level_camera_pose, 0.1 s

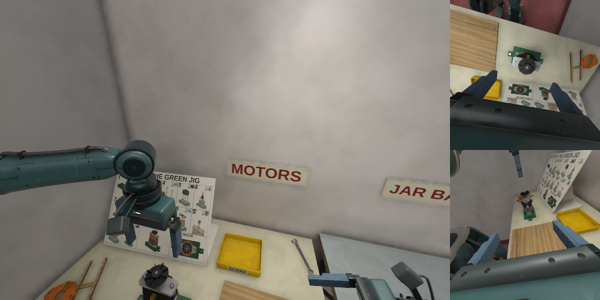R 176 391 186, -92 30 24, 26 0 97, 110. L -164 338 290, -1 100 0, -96 -1 27, 110. Base. Head 15 21. Camera 590, 0 36 93, 100 0 0
R544598297408530524526500597110 L459585323499600500404499527110 B500500500 E500500

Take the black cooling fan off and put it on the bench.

L458587317500600499404500526110
